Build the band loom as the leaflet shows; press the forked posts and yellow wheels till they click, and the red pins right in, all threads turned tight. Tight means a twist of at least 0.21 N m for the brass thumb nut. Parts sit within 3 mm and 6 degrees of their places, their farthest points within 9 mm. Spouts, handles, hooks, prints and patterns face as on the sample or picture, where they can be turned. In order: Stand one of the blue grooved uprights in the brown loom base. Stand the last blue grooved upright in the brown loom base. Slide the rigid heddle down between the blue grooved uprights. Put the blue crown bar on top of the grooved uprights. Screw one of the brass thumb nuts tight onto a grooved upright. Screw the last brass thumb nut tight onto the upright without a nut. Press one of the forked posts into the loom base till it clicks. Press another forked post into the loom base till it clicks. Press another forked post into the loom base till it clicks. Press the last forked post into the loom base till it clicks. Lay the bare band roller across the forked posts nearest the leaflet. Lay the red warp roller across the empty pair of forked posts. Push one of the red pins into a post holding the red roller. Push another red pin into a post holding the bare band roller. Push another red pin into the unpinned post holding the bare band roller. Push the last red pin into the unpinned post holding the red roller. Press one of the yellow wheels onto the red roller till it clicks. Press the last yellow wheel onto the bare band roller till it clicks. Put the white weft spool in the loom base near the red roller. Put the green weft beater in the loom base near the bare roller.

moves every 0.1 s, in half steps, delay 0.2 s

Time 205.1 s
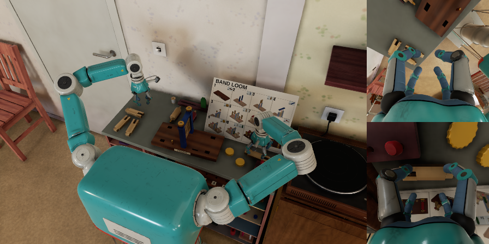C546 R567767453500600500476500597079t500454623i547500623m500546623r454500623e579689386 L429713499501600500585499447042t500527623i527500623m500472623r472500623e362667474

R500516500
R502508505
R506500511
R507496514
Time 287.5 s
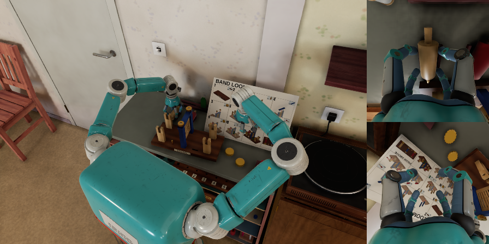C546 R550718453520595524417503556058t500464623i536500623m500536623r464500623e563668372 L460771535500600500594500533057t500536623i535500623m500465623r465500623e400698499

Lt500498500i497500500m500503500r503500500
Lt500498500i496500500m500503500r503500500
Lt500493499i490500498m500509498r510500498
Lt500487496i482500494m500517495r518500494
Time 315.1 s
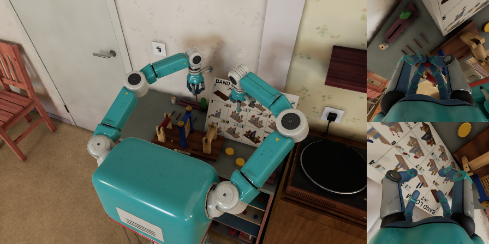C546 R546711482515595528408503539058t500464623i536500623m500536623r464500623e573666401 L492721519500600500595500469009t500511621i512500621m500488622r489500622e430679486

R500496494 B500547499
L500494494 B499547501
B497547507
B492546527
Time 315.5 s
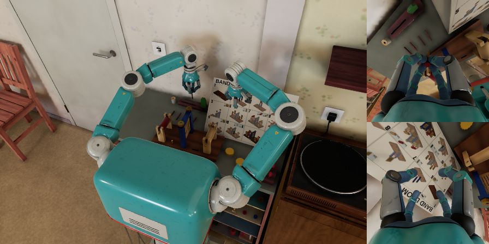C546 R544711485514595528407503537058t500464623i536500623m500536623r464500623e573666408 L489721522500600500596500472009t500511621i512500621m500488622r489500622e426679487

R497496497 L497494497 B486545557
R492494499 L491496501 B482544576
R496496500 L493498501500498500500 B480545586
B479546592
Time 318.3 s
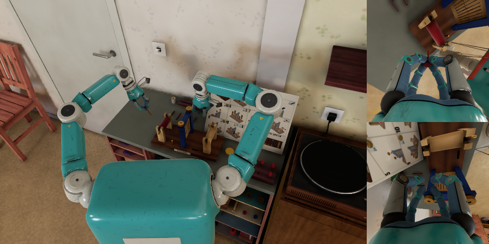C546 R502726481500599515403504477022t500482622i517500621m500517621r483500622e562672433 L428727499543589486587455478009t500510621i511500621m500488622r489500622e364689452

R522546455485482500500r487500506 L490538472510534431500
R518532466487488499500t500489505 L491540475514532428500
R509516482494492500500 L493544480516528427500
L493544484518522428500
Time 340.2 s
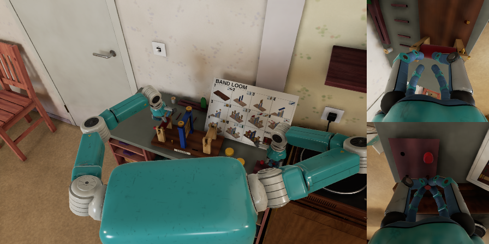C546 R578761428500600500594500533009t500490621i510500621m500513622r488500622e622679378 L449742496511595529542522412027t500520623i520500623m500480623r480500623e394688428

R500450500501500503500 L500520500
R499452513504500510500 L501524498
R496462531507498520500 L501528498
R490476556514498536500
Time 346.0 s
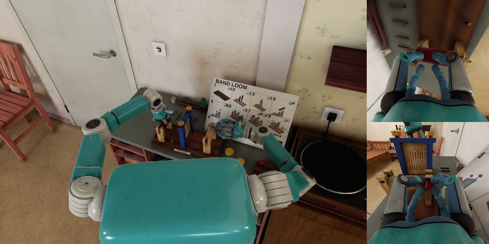C546 R520749478407506536529571564024t500482622i518500622m500520622r481500622e590734390 L450745496511595530542523412027t500520624i520500623m500480623r480500623e395690428

R522500494e517494490 L501504498t500509500r492500502
R527498491t500499500 L501486498t500509500r491500502
R524498488 L501464496t500503500r493500501
R517496490 L499454497t500499500r499500499
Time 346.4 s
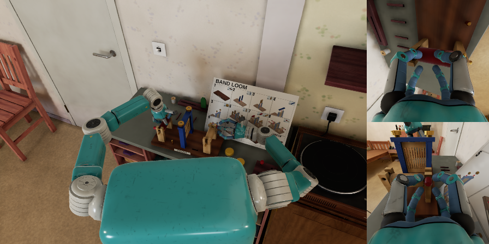C546 R523750477407506536529572563029t500479623i521500623m500522623r479500623e592734389 L450746496510595528542522412039t500527624i525500623m500475623r475500625e395690428

L499462497t500497499r502500498
L500478500
R498498499
hold
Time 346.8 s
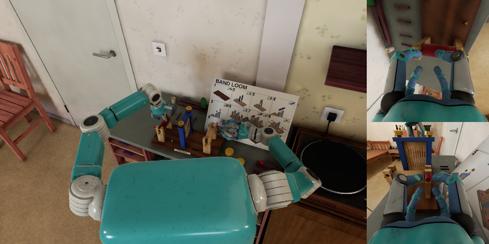C546 R526750476407506536529572563030t500479623i521500623m500522623r479500623e594733387 L450738495511595529542522412040t500527623i526500623m500474623r473500624e394687428

hold
hold
R501488498e489502496 L499490497e500488500
R501472498e476500490 L499472497e500466500
R499458497e470490490 L501454498e500446500
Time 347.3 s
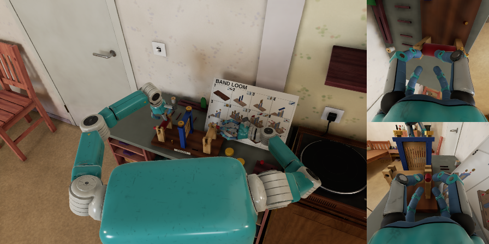C546 R526749476407506536529572563030t500479623i521500623m500522623r479500623e594733387 L450737496511595529542522412039t500526623i526500623m500474623r474500623e394686428

R501450498e471482491 L499448497e503440499
R501448498e474476494 L499448497e501440498
R501450498e476474495 L499452497e503444499
R501456498e476474495 L501456498e503450499
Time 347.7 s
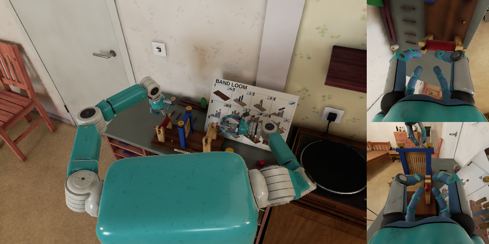C546 R526740476407506536529572563030t500479623i521500623m500522623r479500623e588731386 L450728495511595529542522412039t500526623i526500623m500474623r474500623e394676428

R501468498e474476496 L499468497e503458499
Re475490497 L501484498e503474499
hold
hold
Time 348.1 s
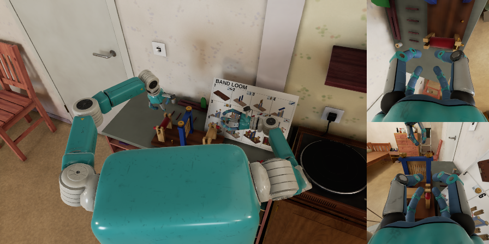C546 R526732476407506536529572563030t500479623i521500623m500522623r479500623e583726385 L450720495511595529542522412039t500526623i526500623m500474623r474500623e395664428

hold
hold
R513502477495500485500t500499500i501500500m500501500r499500500 L497518497t500498500i496500500m500504500r503500500
R530510456488502471500 L497542497t500496500i494500500m500505500r505500500
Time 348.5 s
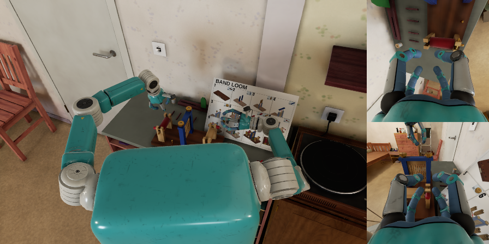C546 R526732476407506536529572563030t500479623i521500623m500522623r479500623e581726385 L450720496511595529542522412039t500526623i526500623m500474623r474500623e395663428

R549518438482502458500t500499500 L500556496i495500500m500505500
R559524422478500448500i501500500r499500500 L500560496500498500500t500496501r504500500
R565528412474500442500 L499558497t500496499i492500497m500508497r507500497
R567530408472502439500 L498548499t500485493i477500488m500522488r522500489
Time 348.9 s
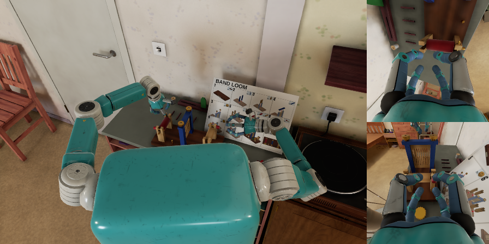C546 R532735468410527535544569557031t500478623i522500623m500523623r478500623e592722378 L449728495511595529542522412032t500523623i522500623m500478623r477500623e395668428

R567530408473502438500 L501528498t500499500i501500500m500499500r500500501
R567532406473502438500e556426468 Lm500494503r495500503
R569532409473502438500e543432478
R568532411473504438500e533442487
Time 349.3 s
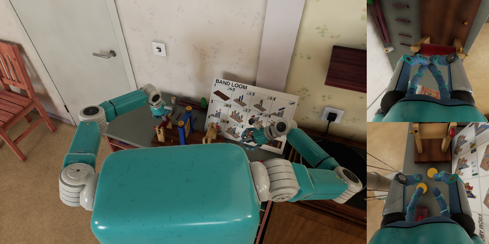C546 R550744446438574525576549543032t500478623i523500623m500523623r477500623e611706368 L449739495510595529543522412013t500515621i511500619m500488619r488500620e397673427

R565532414475504438500
R558530420475502443500
R548524433480502453500
R537518450485502466500
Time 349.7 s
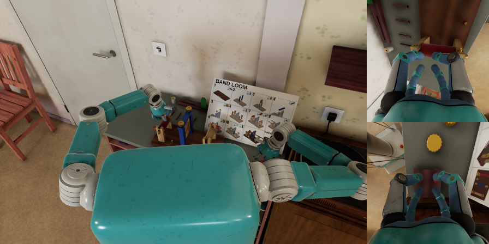C546 R565753426479597509592517535032t500478623i523500623m500523623r477500623e619693364 L449739495510595529543522412026t500520623i520500623m500480623r481500623e397673427

R519508473492502482500
R506500491
hold
hold
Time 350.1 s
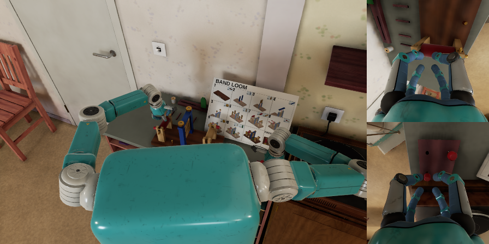C546 R573756417500600500594500533032t500478623i523500623m500523623r477500623e620691364 L449739495510595529543522412027t500520623i520500623m500480623r480500623e397673427

hold
hold
R498498499
hold
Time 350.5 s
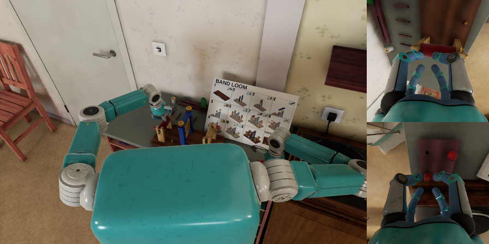C546 R573756417500600500594500533032t500478623i523500623m500523623r477500623e620691364 L449739495510595529543522412027t500520623i520500623m500480623r480500623e397673427

hold
hold
R499504497
R499510497
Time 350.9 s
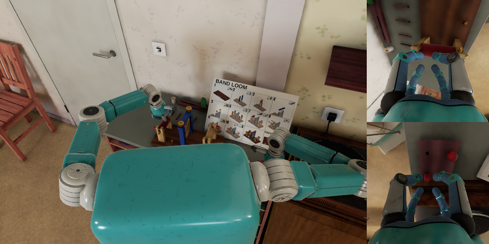C546 R572756417500600500594500533032t500478623i523500623m500523623r477500623e620691364 L449739495510595529543522412027t500520623i520500623m500480623r480500623e397673427

R499518497
R501522496
R501522496
R499518497
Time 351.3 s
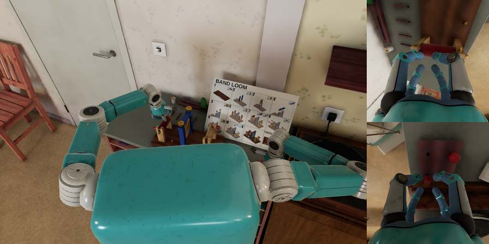C546 R572759417500600500594500533032t500478623i523500623m500523623r477500623e619692364 L449739495510595529543522412027t500520623i520500623m500480623r480500623e397673427

hold
hold
hold
R501498498
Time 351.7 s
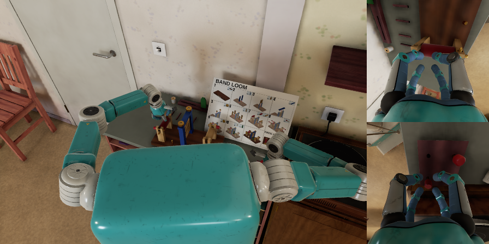C546 R572763417500600500594500533032t500478623i523500623m500523623r477500623e619695363 L449739495510595529543522412027t500520623i520500623m500480623r480500623e397673427

hold
R503498499
hold
hold
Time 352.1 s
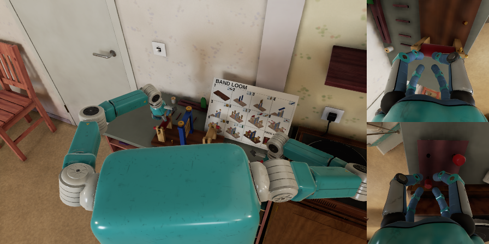C546 R572763417500600500594500533032t500478623i523500623m500523623r477500623e619695363 L449739495510595529543522412027t500520623i520500623m500480623r480500623e397673427

hold
Rt500508500i492500500m500492500r509500500
R501500498t500512500i488500500m500488500r512500500
Rt500511500i488500500m500488500r512500500
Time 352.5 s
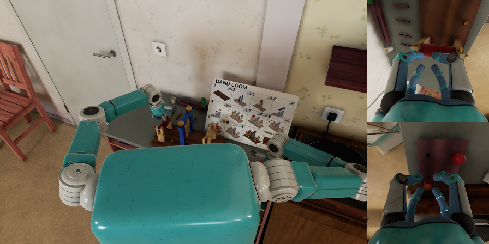C546 R572763417500600500594500533032t500478623i522500623m500523623r477500623e619694363 L449739495510595529543522412027t500520623i520500623m500480623r480500623e397673427

Rt500510495i485500493m500486493r515500492
R498498499t500521485i470500477m500469477r531500476
Rt500531473i460500458m500459457r541500457
Rt500531473i460500456m500458455r541500455
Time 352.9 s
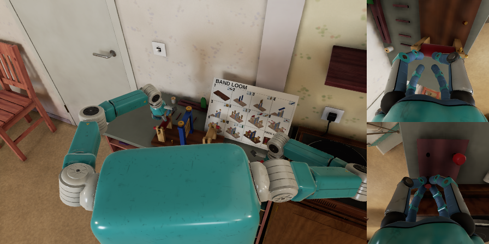C546 R573763417500600500594500533011t500488623i512500623m500513623r488500623e619694363 L449739495510595529543522412027t500520623i520500623m500480623r480500623e397673427

Rt500530473i460500456m500458454r542500454
Rt500530473m500458453
Rr542500453
R498496499
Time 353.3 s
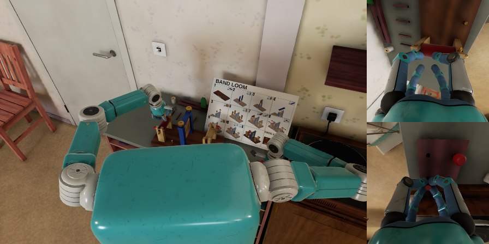C546 R572763417500600500594500533009t500491621i510500621m500513622r488500622e619695363 L449739495510595529543522412027t500520623i520500623m500480623r480500623e397673427

hold
hold
hold
R501492498 L500508500
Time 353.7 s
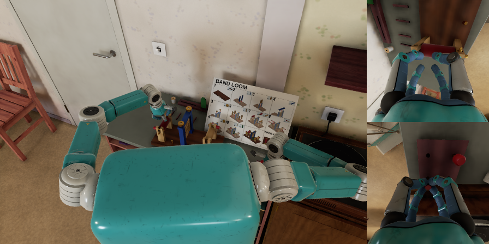C546 R572763417500600500594500533009t500491621i510500621m500513622r488500622e619695363 L449739495510595529543522412027t500520623i520500623m500480623r480500623e397673427

R501488498 L500518500
R503478499 L501526498500502500500
R503466499 L501528498
R501456498 L501526498
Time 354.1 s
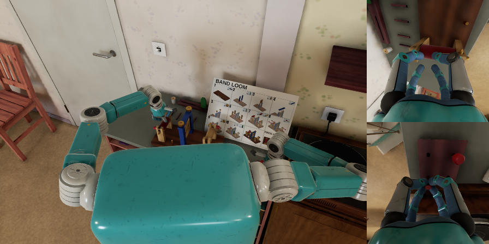C546 R572762417500600500594500533009t500491621i510500621m500513622r488500622e619694363 L449742495510595529543522412027t500520623i520500623m500480623r480500623e397675427

R500448500i461500458m500458452 L500520500
R502444512502498505500 L499524497
R503442531505498515500 L499528497r499500501
R500442554509498525500 L499528497
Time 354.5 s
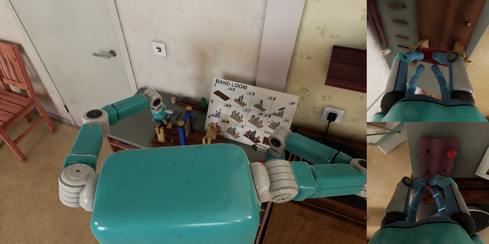C546 R573753417500600500594500533009t500491621i510500621m500513622r488500622e621689364 L450745495511595529542522412027t500520623i520500623m500480623r480500622e399677427

R498444575514498536500
R495446595517498543500 Lr499500502
R488450605519498549500
R475456606521498549500 Lr498500503
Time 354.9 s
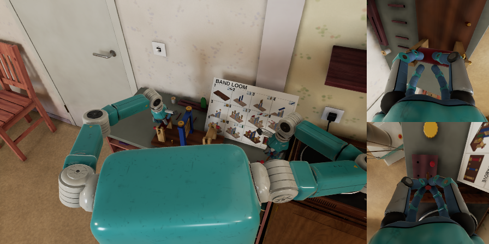C546 R572740430478597509592518535009t500491621i510500621m500513622r488500622e622684364 L450745495511595529542522412027t500521623i520500623m500480623r480500622e399677427

R463462604523498550500
R445474594522498552500
R430490580522498552500 L499528497t500499501
R416510555523498550500 Lr498500504
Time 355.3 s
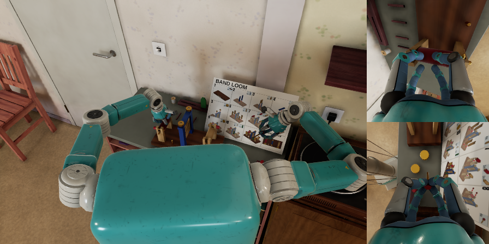C546 R565730453443579523579545542009t500491621i510500621m500513622r488500622e618692371 L450745495511595529542522412027t500521623i520500623m500480623r480500622e399677427

R409528528523498550500t499529474i461501458m499458451r542501452
R408546500523498550500 Lr497500504
R411558475523500550500
R420564457522500548500
